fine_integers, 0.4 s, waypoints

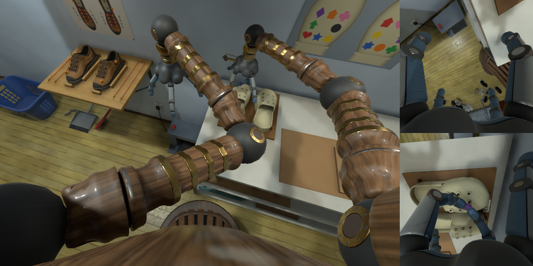R 826 -201 125, -1 0 -100, 45 -89 -1, 12, tips 0 -15 163, 136 0 166, 0 16 162, -137 0 165. L 634 127 258, 0 0 -100, 0 -100 0, 195, tips 0 110 179, 110 0 179, 0 -110 179, -110 0 179. Base. Camera 105 0 857, 48 2 -88, 4 -100 0
82638,-20142,12501,-30519,-7209,198,1197,0,-1540,16278,13572,24,16619,37,1617,16239,-13691,2,16471,63383,12663,25772,31401,-21,-8,19540,0,10969,17886,10983,-1,17879,0,-10982,17880,-10984,-1,17878,0,0,0

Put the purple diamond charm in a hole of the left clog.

83800,-19099,11901,-30551,-7203,-37,960,0,-1375,16203,14082,23,16216,35,1437,16121,-13684,2,16478,63371,12624,25763,31430,11,-10,19540,0,10969,17886,10983,-1,17879,0,-10981,17880,-10984,-1,17878,-12,-54,1
